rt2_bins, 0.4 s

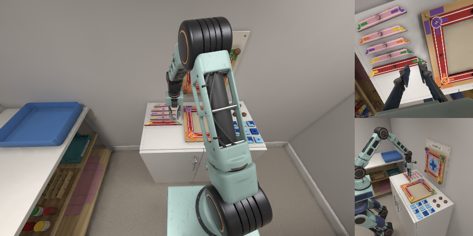R 532 140 875, -1 1 -100, 0 -100 -1, 28. Base. Camera -4 134 1509, 63 -1 -77, -2 -100 0

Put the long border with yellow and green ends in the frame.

0 128 181 118 127 126 128 202 128 128 128
